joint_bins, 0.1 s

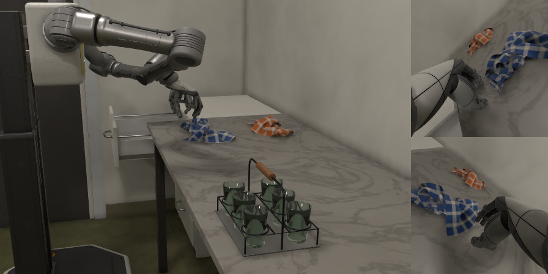R joints 76 36 -100 128 32 -91 123, 522 -20 922, 0 0 -100, 99 -10 0, 39, tips 14 23 134, 26 78 135, 7 78 136, -11 43 71. L joints 22 59 -48 127 24 -66 57, 549 255 880, 0 -1 -100, -98 20 -1, 34, tips 14 -26 134, 26 -76 135, 7 -76 135, -11 -43 71. Torso joints 774. Base. Camera 140 -1779 1319, 24 93 -26, 97 -25 0

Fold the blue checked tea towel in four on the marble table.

128 128 128 128 128 128 128 96 128 128 128 128 128 128 128 128 128 128 128 128 127 121 128 128 120 116 139 79 128 127 128 128 128 128 128 128 128 128 128 128 128 128 128 128
